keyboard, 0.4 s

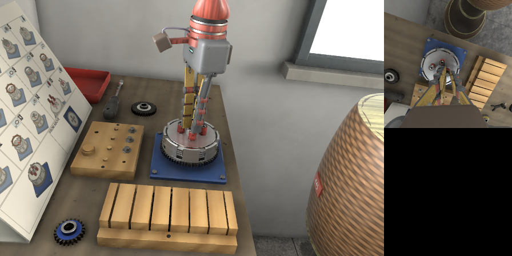R 43 321 516, 0 100 0, 37 0 -93, 13. Base. Camera 1256, 6 55 84, 99 -12 0

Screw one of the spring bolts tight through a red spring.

> a1 r10 w1 q47
